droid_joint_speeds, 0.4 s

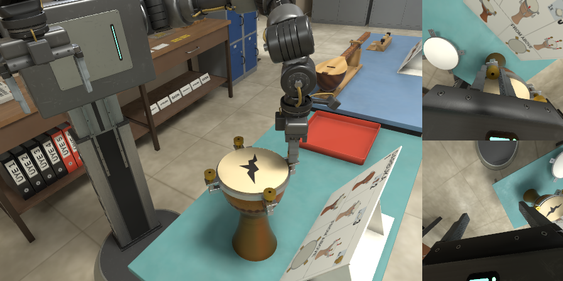R joints 136 25 -95 130 -72 41 -161, 360 -143 545, 0 0 -100, 0 100 0, 110. L joints 103 27 -117 78 -72 15 4, 609 282 307, 0 0 -100, 69 -73 0, 27. Torso joints 804. Base. Camera 989 -206 780, -69 45 -57, 60 79 -10

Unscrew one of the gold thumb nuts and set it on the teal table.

[0.01, 0.00, 0.00, -0.01, 0.00, 0.01, -0.01, 0.00, -0.02, 0.01, 0.05, -0.02, -0.04, -0.02, 2.18, 0.82, -0.004, 0.000, 0.000, 0.000]
